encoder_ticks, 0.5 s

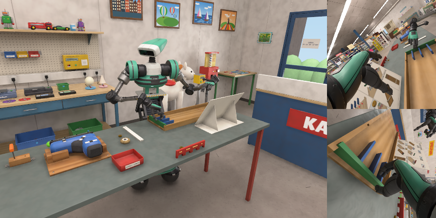R joints 23 41 -35 113 71 -64 -74, 434 -80 68, 44 12 -89, -23 97 1, 33, tips 15 23 124, 24 71 125, 6 71 125, -10 40 66, -21 39 60. L joints -2 39 38 106 106 -87 -55, 397 364 241, 32 -47 -82, -47 67 -57, 96, tips 15 12 123, 24 -105 124, 6 -106 125, -10 -40 68, -21 -39 60. Torso joints 339. Base. Camera 1901 -610 697, -88 34 -33, 36 93 2
2312,2518,1654,3330,2851,1325,1210,33,15,23,124,24,71,125,6,71,125,-10,40,66,-21,39,60,2030,2495,2478,3255,3258,1053,1426,96,15,12,123,24,-105,124,6,-106,125,-10,-40,68,-21,-39,60,339,0,0,2048

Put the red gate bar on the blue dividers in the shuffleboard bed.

2202,2652,1856,3405,3049,1361,1241,33,15,23,124,23,71,125,6,71,125,-10,40,65,-21,39,59,2030,2495,2478,3255,3258,1053,1426,96,15,12,123,24,-106,124,6,-106,125,-10,-40,66,-21,-39,60,339,0,0,2048
